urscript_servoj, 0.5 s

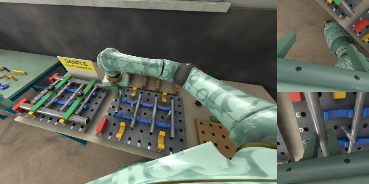R joints 80 10 -75 89 119 -130 141, 461 -5 126, -1 -4 -100, -31 -95 4, 19. L joints 169 66 -141 123 -97 114 -172, 347 332 326, 0 -1 -100, 0 -100 1, 110. Torso joints 335. Base. Head -15 51. Camera 141 -20 524, 61 -16 -77, -26 -97 0
servoj([1.3943, 0.1684, -1.3119, 1.5576, 2.0817, -2.2643, 2.4523]) # right
rq_move(210) # right
servoj([2.9581, 1.1541, -2.4528, 2.1402, -1.7007, 1.9975, -3.0085]) # left
rq_move(0) # left
set_torso([0.335])
set_base([0.000, 0.000, 0.0000])
set_head([-0.2613, 0.8832])

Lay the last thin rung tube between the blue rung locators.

servoj([1.2884, 0.1621, -1.3575, 1.6103, 1.9020, -2.1230, 2.5941]) # right
rq_move(254) # right
servoj([2.9593, 1.1544, -2.4528, 2.1404, -1.7011, 1.9983, -3.0088]) # left
set_base([0.000, 0.000, 0.0001])
